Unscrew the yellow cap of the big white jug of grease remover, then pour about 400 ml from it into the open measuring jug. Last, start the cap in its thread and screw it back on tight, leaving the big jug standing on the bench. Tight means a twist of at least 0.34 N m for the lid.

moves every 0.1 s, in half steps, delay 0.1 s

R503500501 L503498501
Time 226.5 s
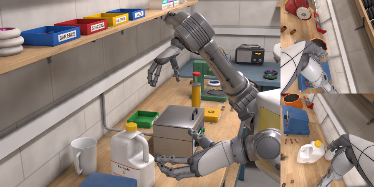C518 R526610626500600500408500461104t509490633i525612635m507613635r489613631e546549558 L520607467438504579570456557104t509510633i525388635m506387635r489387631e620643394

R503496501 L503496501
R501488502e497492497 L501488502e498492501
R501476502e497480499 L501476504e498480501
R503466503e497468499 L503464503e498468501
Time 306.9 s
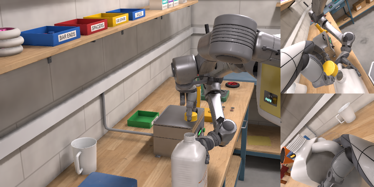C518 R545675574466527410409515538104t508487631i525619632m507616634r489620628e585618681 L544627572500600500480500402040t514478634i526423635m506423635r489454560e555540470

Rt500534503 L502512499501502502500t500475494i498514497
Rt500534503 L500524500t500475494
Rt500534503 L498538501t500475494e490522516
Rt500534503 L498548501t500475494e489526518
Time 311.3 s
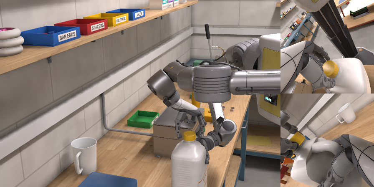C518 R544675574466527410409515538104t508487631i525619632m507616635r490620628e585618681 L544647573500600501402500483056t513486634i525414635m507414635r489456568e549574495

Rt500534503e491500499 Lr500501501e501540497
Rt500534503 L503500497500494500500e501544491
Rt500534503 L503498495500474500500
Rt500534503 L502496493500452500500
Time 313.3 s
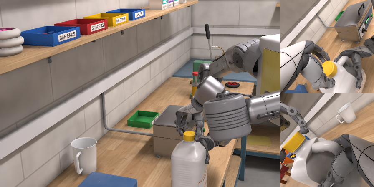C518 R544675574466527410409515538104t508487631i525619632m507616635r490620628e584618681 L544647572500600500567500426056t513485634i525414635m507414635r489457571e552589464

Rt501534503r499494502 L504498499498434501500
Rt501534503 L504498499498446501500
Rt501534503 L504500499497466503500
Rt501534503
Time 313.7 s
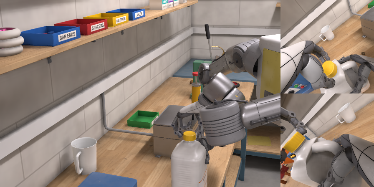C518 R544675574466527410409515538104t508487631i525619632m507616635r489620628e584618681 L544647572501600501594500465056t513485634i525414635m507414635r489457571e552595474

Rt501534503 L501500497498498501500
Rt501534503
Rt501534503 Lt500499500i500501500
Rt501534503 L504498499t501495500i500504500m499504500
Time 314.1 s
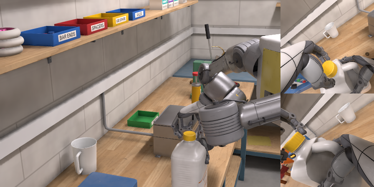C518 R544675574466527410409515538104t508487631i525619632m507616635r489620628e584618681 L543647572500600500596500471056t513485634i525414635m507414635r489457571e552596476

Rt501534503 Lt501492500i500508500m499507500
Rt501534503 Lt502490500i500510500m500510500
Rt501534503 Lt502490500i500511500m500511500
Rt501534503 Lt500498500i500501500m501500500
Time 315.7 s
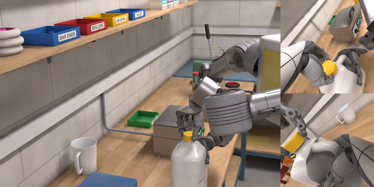C518 R544675574466527410409514538104t508487631i525619632m506616634r489620628e584618681 L543647572499600499543500410039t514477634i526421635m507422635r489455562e552582461

Rt500535503 L504502501501572497500t503465488r500498499
Rt500535503 L502500499502566499500t503465489e498398553
Rt500535503 L500500500500560500500t503465489e496480533
Rt500535503 L504500499498560501500t503465489
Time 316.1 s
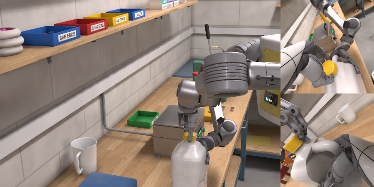C518 R544675574466527410409514539104t508487631i525619632m506616634r489620628e584619681 L543647572499600500492500400039t514477634i526422635m507422635r489453560e551559468

Rt500534503 L505500496499568498500t503465489
Rt500535503 L505500496499574498500t503465488
Rt500535503 L506500498500576500500t503465488
Rt500535503 L506500500498576501500t503465488
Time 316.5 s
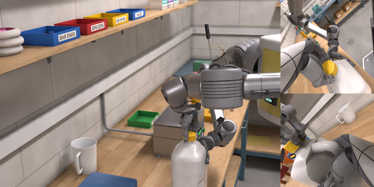C518 R544675574466527410409514539104t508487631i525619632m506616634r489620628e584618681 L543647572500600501446501416039t514477634i526422635m507422635r489453560e549572471

Rt500535503 L506500500498576501500t503465489e495528577
Rt500535503 L506500498498572501500t503465489e496498581
Rt500535503 L506498498498562501500t503465489m499516495e498482576
Rt500535503 L504498499496548501500t503465488
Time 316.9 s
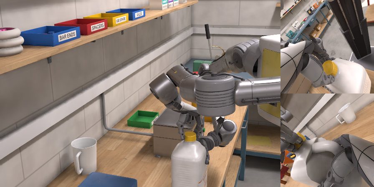C518 R545675574466527410409514539104t508487631i525619632m506616634r489620628e584619681 L543648572500600502410501456039t514477634i526422635m507422635r489453560e549578484

Rt500535503r500494502 L503500497496528501500t503464488
Rt500535503 L505500496498510501500t503464488
Rt500535503 Lt503464488
Rt500535503 Lt503464488
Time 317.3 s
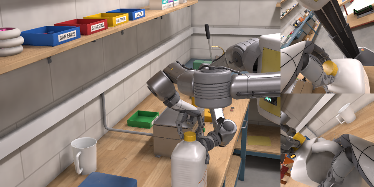C518 R545675574466527410409514539104t508487631i525619632m506616634r490620628e584618681 L543648572501600501403501478039t514477634i526422635m506422635r489453560e549577491

Rt500535503 L503498497t502474493i499513497m500511496
Rt500535503 Lt500492499i500504499m500503499
Rt500535503 Lt500501500i500499500m500499500
Rt500535503
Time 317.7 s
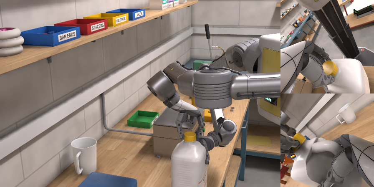C518 R544675574466527410409514539104t508487631i525619632m506616634r490620628e584618681 L543648572501600501403501477039t514477634i526422635m506422635r489453560e549577491

Rt500535503 Li500499500m500499500
Rt500535503 Lt500499500i500499500m500499500
Rt500535503 Lt500502500i500497500m500497500
Rt500535503 Lt499506499i500493500m500493500r500502504
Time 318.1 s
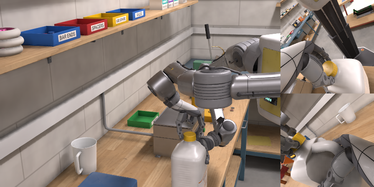C518 R544675574466527410409514538104t508487631i525619632m506616634r490620628e584618681 L543648572500600501403501477044t514480634i526420635m506420635r489453560e549577491

Rt500535503 Lt499508499i500493500m500493500r500503507
Rt500535503 Lt499504500i500496500m500496500r500503507
Rt500535503 Lr500501506
Rt500535503 Lt500498500r500500504
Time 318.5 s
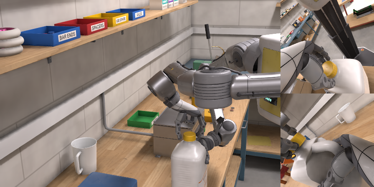C518 R544675574466527410409514538104t508487631i525619632m506616634r490620628e584618681 L544648572500600501403501478058t512487634i526413635m506413635r489456566e549577491

Rt500535503 Lr500500503
Rt500535503 Lt500499500e501518502
Rt500535503 Le502538499
Rt501535503 L504500499500496500500e503538495
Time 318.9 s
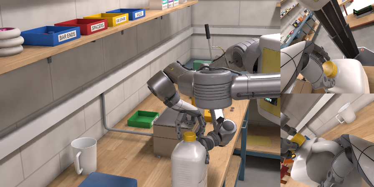C518 R544675574466527410409515538104t508487631i525619632m506616634r490620628e584618681 L543647572500600501403501477056t513485634i526413635m506413635r489456571e549578491

Rt501535503 L503498497500480500500e502520479
Rt501535503 L503496497500460500500
Rt501535503 L501496497501442502500
Rt501535503 L503498497501434502500
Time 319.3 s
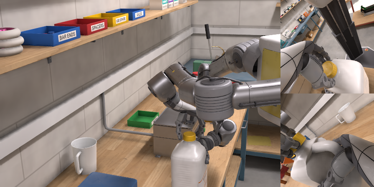C518 R544675574466527410409515538104t508487631i525619632m506616634r489620628e584618681 L543647572500600500407501463056t513485634i526413635m506413635r489456571e549583486

Rt501535503 L503498497500430500500
Rt501535503 L504498499502428499500
Rt501535503 L504498499503428501500e506466444
Rt501535503 L501498497501428502500
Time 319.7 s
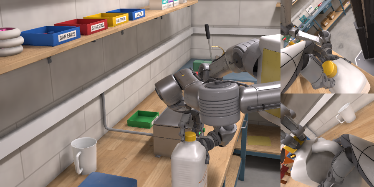C518 R544674574466527410409515538104t508487631i525619632m506616634r489620628e584618681 L543647572500600500432500427056t513485634i526413635m506413635r489456571e550581472

Rt501535503 L501498497500430500500
Rt501535503 L504498499502434499500
Rt501535503 L506498500503442501500
Rt501535503 L506498500503454501500
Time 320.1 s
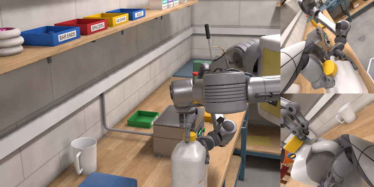C518 R544675574466527410409515538104t508487631i525619632m506616634r489620628e584618681 L543647571500600499484499401056t513485634i526413635m506413635r489456571e551571465

Rt501535503 L504498499503474501500
Rt501535503
Rt501535503
Rt501535503
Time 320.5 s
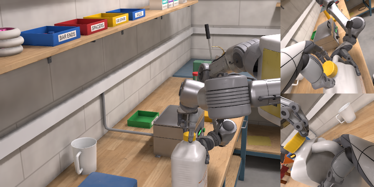C518 R544674574466527410409515538104t508487631i525619632m506616634r489620628e584618681 L543647572500600500505500400056t513485634i526413635m506413635r489456571e551574462

Rt501535503
Rt501535503m500483502
Rt501535503r499495502 L505500496
Rt501535503i499469507
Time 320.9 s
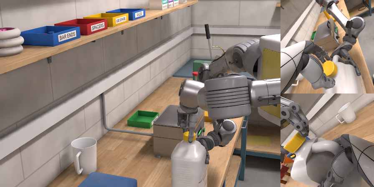C518 R544675574466527410409515538104t508487631i525619632m506616634r489620628e584618681 L543647572500600500505500400056t513485634i526413635m506413635r489456571e551574461

Rt501535502r499494502
Rt501535502
Rt500535502
Rt500534502m500482501
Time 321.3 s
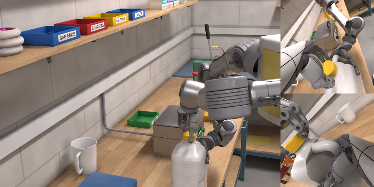C518 R544675574466527410409515538104t509487631i525619632m507617635r489620628e584618681 L544647571500600500505500400056t513485634i526413635m506413635r489456571e551574461

Rt500534502 Lt501497500i500504500m500503500
Rt500534503 Lt501493500i500507500m500507500
Rt500534503 Lt502490500i500510500m500509500
Rt500534503 Lt502489500i500511500m500510500
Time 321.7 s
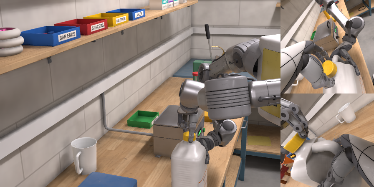C518 R544675574466527410409515538104t508487631i525619632m507616634r489620628e584618681 L543647571500600500505500400050t513483634i526417635m506416635r489456571e551574461

Rt501535503 Lt501494500i500499500m500499500
Rt501535503 Lt501489498i499505499m500505498r500500499
Rt501535503 Lt502476494i498511497m500511496r500500497
Rt501535503 Lt503467489i498519495m500518494
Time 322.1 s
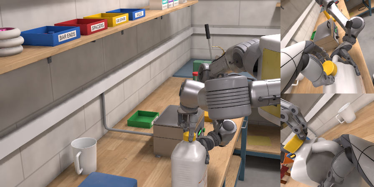C518 R544675574466527410409515538104t508487631i525619632m507616634r489620628e584618681 L544647571499600500505500400042t514477634i526420636m506419635r489456571e551574461

Rt501535503 L504500499500512500500t503468489r500500497
Rt501535503 L504502499500532500500t503466489i497520495m500519494r500500497
Rt501535503 L502502499500550500500t503467489r500500497e494460533
Rt501535503 L502502499498562501500t503466489r500499497
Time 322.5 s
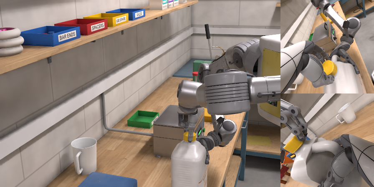C518 R544675574466527410409514538104t508487631i525619632m507616634r489620628e584618681 L543648571500600500498500400039t514476634i527421635m507420635r489456567e551570463

Rt501535503 L502500499498564501500t503466489r500499497
Rt501535503 L504500499500560500500t503466489r500499497
Rt501535503m499482502 L503500497501552497500t503466489r500499497
Rt501535503 L506500498499542498500t503466489
